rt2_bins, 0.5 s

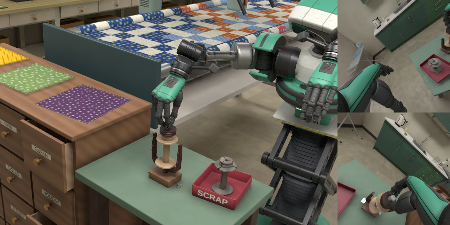R 670 -264 206, 0 0 -100, 100 -6 0, 11, tips 16 34 125, 24 59 126, 6 61 125, -10 43 56, -22 42 51. L 525 103 308, 0 0 -100, -100 0 0, 96, tips 15 12 123, 21 -106 124, 4 -106 125, -13 -107 122, -28 -104 102. Base. Camera 1645 346 780, -76 -48 -43, -55 83 6

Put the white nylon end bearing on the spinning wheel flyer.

0 127 128 128 128 128 128 197 128 123 128 128 132 128 128 133 128 128 128 130 128 127 131 128 128 128 128 128 128 0 128 128 128 128 128 128 128 128 128 128 128 128 128 128 128 128 128 128
